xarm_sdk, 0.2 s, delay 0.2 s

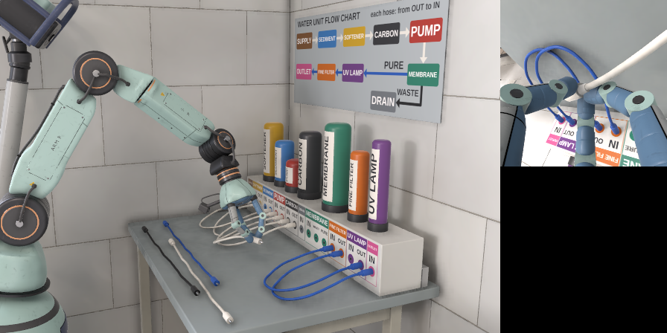R 489 -153 97, 20 -47 -86, 82 56 -12, 6, tips 0 -15 145, 3 7 143, -7 7 145. Base. Camera 4 -1270 523, 39 90 -20, 92 -39 0
arm.set_servo_cartesian([488.7, -153.0, 96.7, -171.9, 29.8, 128.5])
arm.set_gripper_position(33)
arm.move_thumb(0.0, -15.2, 145.0)
arm.move_index(3.1, 6.8, 142.8)
arm.move_middle(-6.6, 6.8, 145.1)
base.move(0.0, 0.0, 0.0)

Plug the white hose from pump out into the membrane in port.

arm.set_servo_cartesian([548.4, -105.1, 93.0, -170.0, 28.3, 156.6])
arm.set_gripper_position(221)
arm.move_thumb(0.0, 16.7, 123.0)
arm.move_index(-26.9, -15.2, 109.8)
arm.move_middle(27.3, -16.2, 107.1)
